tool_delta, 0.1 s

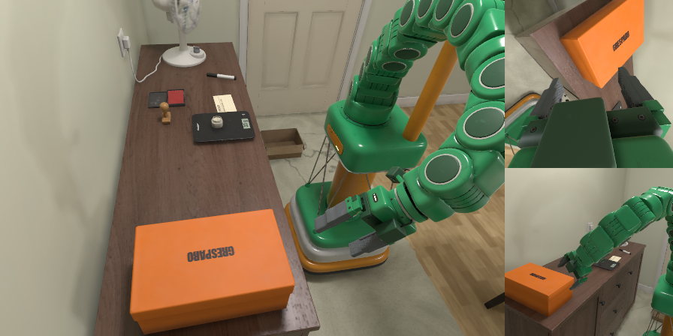R 185 505 345, -64 76 3, -76 -64 6, 94. Camera 734, 3 69 72, 100 -4 0

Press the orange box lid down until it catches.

done
